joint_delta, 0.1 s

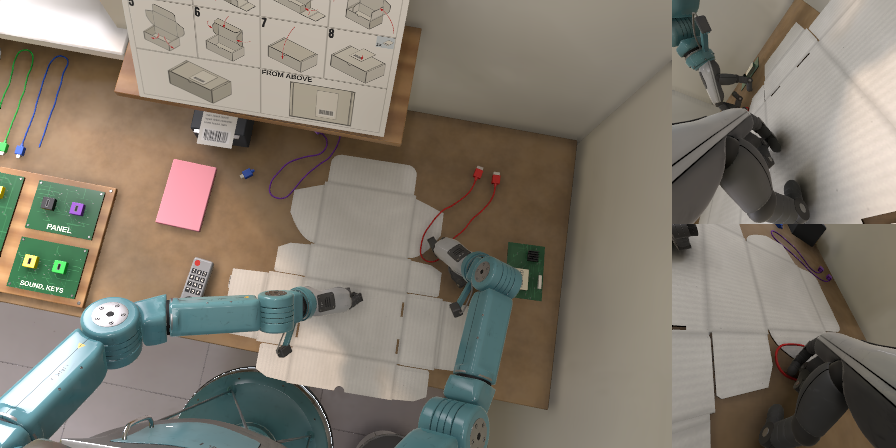R joints 36 36 -16 54 63 -65 -57, 521 -414 0, -11 -10 -99, 75 64 -15, 27, tips 16 18 106, 16 77 107, 6 43 74. L joints 55 -8 -92 64 30 -40 11, 418 -179 -1, 22 5 -97, -28 96 -1, 27, tips 16 -18 106, 16 -75 107, 6 -44 74. Torso joints 313. Base. Camera 292 -204 1286, 22 3 -98, 14 -99 0

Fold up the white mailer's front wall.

R491518514485520495467501t500500500i500500500m500500500 L497491496480503503496505t500500500i499492504m500500500 B500500500
